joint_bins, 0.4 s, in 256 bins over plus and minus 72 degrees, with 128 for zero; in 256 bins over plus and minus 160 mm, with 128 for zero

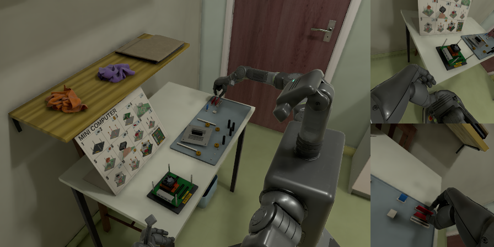R joints 78 73 -87 53 115 -35 -29, 546 -645 72, 15 0 -99, 99 -7 15, 3, tips 15 33 124, 16 60 126, 6 44 74, -10 40 66, -21 39 60. L joints 36 88 -50 118 118 -47 21, 332 254 96, -42 -65 -63, -90 22 37, 20, tips 15 -29 124, 21 -64 125, 4 -64 125, -12 -65 122, -27 -67 109. Torso joints 250. Base. Camera 43 653 990, 37 -67 -64, -87 -49 0

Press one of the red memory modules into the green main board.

123 125 131 123 134 130 121 10 128 128 128 128 128 128 128 128 128 128 128 128 128 128 128 128 128 128 128 128 128 128 52 128 128 128 128 128 128 128 128 128 128 128 128 128 128 128 128 128 128 128
